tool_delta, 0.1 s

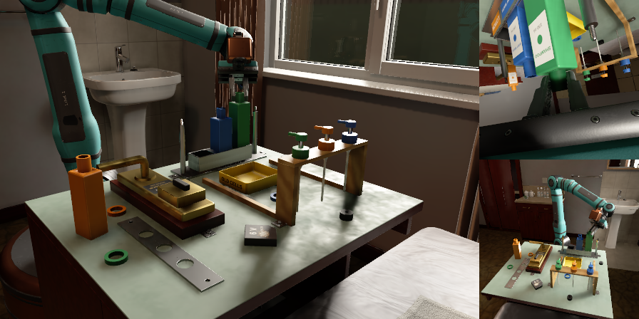R 2 205 1119, 6 55 -83, 100 0 7, 23. Camera 386, 0 33 95, 100 -1 0

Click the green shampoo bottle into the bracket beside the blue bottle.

R508500506500500500477
